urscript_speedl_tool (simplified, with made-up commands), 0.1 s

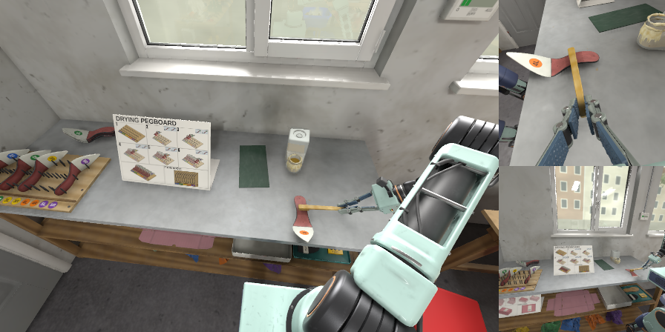R 373 714 405, -72 68 11, 6 -9 99, 13. Base. Head 6 49. Camera 763, 0 75 66, 100 0 0

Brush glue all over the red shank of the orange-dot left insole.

speedl(in_tool([0.041, 0.003, 0.060, 0.00, 0.00, 0.00]), a=5)
rq_move(238)
set_base([0.000, 0.000, 0.00])
set_head([0.00, 0.00])
